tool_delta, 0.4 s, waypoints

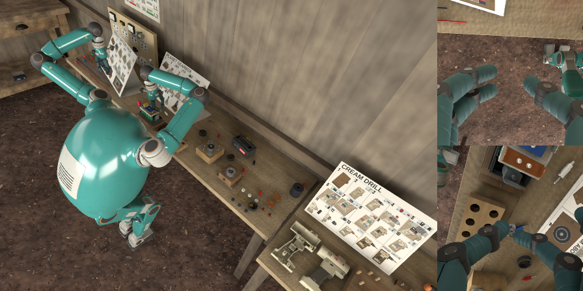R -230 924 1115, 17 98 7, 27 -11 96, 34, tips 0 -9 146, 12 74 147, -12 10 145. L -565 839 1309, 0 100 0, 72 0 -69, 27, tips 0 23 145, 12 -21 146, -12 -21 147. Base. Camera 1075, 8 73 68, 99 -11 0

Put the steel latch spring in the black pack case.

R499500500501500500485t500502499i500499500m500497499 L501501500500500500501t500500500i500500500m500500500 B494541500
